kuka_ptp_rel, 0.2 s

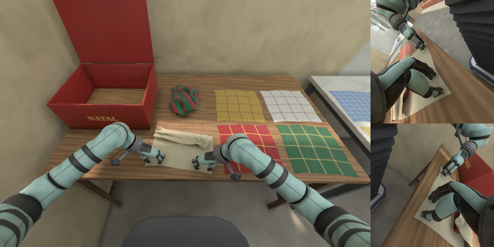R joints 22 32 -36 113 78 -84 -5, 360 -73 813, 0 0 -100, 20 98 0, 32, tips 13 17 105, 18 62 106, 3 62 105. L joints 27 40 -34 104 97 -85 -26, 389 131 813, 0 0 -100, 0 100 0, 32, tips 13 -17 105, 18 -62 106, 4 -62 105. Torso joints 276. Base. Head 0 46. Camera 120 0 1398, 63 0 -78, 0 -100 0

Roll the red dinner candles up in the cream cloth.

R: PTP_REL {A1 -0.25, A2 -0.12, A3 -0.02, A4 -0.60, A5 -0.20, A6 0.49, A7 -0.79}
R: GRIP(32.6)
L: PTP_REL {A1 -0.04, A2 -0.21, A3 -0.04, A4 -0.54, A5 -0.09, A6 0.15, A7 -0.49}
L: GRIP(32.7)
